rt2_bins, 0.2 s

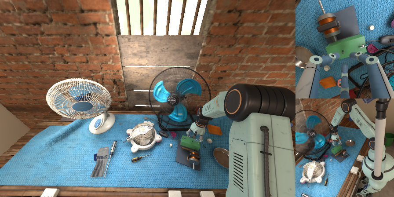R 477 -129 889, -1 0 -100, 93 38 -1, 30, tips 0 -23 146, 20 11 146, -20 11 146. Base. Camera 57 211 1569, 80 1 -60, 1 -100 0

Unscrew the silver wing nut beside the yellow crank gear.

0 134 149 128 127 128 62 201 128 128 128 128 128 128 128 128 128 128 128 128
